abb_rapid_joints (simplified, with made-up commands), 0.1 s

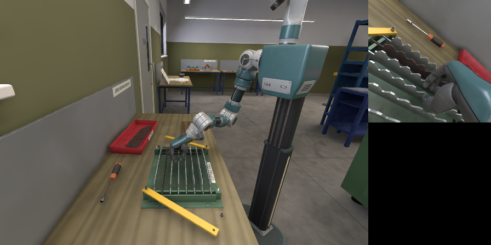R joints 6 12 -20 105 -17 -82 52, 510 -150 74, 4 0 -100, 86 -52 3, 12, tips 15 34 123, 24 60 126, 7 61 125, -10 42 59, -22 41 53. Torso joints 879. Base. Camera 857 453 553, -49 -79 -38, -85 52 2
MoveAbsJ [6.2,11.6,-20.2,104.8,-16.8,-81.5,52.4], v10, fine, tool0;
g_MoveTo 11.9;
Set_thumb [15.0,33.6,123.3];
Set_index [24.0,59.7,125.8];
Set_middle [6.5,61.3,124.8];
Set_ring [-9.8,42.0,58.5];
Set_little [-22.1,40.9,53.0];
Set_torso [878.8];
Set_base [0.0,0.0,0.0];

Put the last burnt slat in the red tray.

MoveAbsJ [11.0,11.6,-19.0,104.4,-14.2,-86.5,48.2], v200, fine, tool0;
g_MoveTo 12.8;
Set_thumb [15.1,33.3,123.5];
Set_index [24.3,60.4,125.8];
Set_middle [6.5,60.3,125.8];
Set_ring [-9.8,41.0,63.5];
Set_little [-22.1,39.9,56.0];
